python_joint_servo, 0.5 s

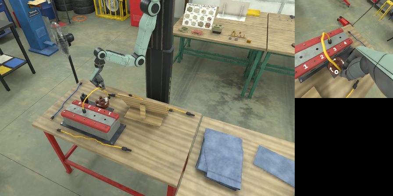R joints 31 13 111 2 -108 40, 519 -209 230, 1 47 -89, 40 -81 -42, 0, tips 20 46 150, 22 62 150, 8 54 76, -13 52 68. Torso joints 825. Base. Camera 1439 591 1186, -67 -31 -67, -41 91 -2
arm.servo_j([0.542, 0.223, 1.939, 0.031, -1.884, 0.693])
arm.gripper.move(0.000)
arm.move_thumb(0.020, 0.046, 0.150)
arm.move_index(0.022, 0.062, 0.150)
arm.move_middle(0.008, 0.054, 0.076)
arm.move_ring(-0.013, 0.052, 0.068)
torso.move(0.825)
base.move(0.000, 0.000, 0.000)

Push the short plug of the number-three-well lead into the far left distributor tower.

arm.servo_j([0.728, 0.299, 1.857, 0.058, -1.867, 0.388])
arm.move_thumb(0.025, 0.087, 0.130)
arm.move_index(0.030, 0.026, 0.131)
